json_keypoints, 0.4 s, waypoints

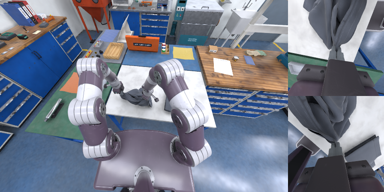R 450 -6 993, 21 -2 -98, 84 -51 19, 3. L 491 225 993, 12 -10 -99, -98 12 -13, 6. Base. Camera 14 5 1693, 55 3 -84, 5 -100 0
{"right": {"points": [425.0, -3.5, 1110.1, 440.4, 0.4, 990.6, 460.0, -11.6, 995.0]}, "left": {"points": [476.6, 237.5, 1111.8, 478.0, 226.6, 991.6, 503.4, 223.6, 994.9]}, "base": [0.0, 0.0, 0.000]}

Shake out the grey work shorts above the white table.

{"right": {"points": [431.7, -29.2, 1148.1, 449.6, -28.0, 1029.0, 469.3, -34.0, 1033.7]}, "left": {"points": [462.4, 239.0, 1149.2, 473.0, 232.6, 1029.2, 496.7, 231.2, 1033.8]}}
